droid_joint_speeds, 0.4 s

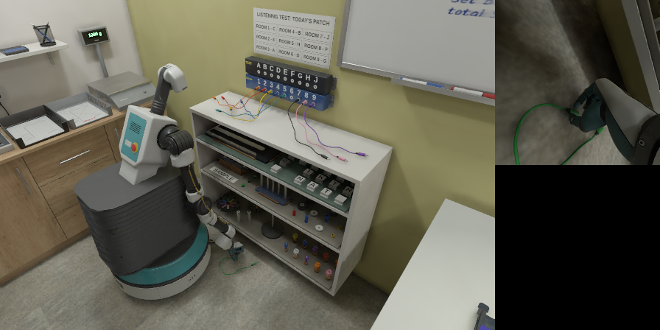R joints 26 12 35 96 -8 -116, 300 -311 16, -6 -29 -96, 93 34 -16, 6, tips 15 30 124, 16 58 124, 7 43 74, -10 41 66, -21 39 59. Torso joints 13. Base. Camera -493 -1199 1549, 59 56 -58, 68 -74 -3

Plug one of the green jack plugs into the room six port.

[-0.10, -0.03, 0.18, -0.37, 0.02, 0.41, 0.84, 0.000, 0.000, 0.000, -0.003, 0.015, 0.001, 0.000, 0.000, 0.000, 0.000, 0.000, 0.000, 0.000, 0.000, 0.000, 0.000, 0.000, 0.000, 0.000]
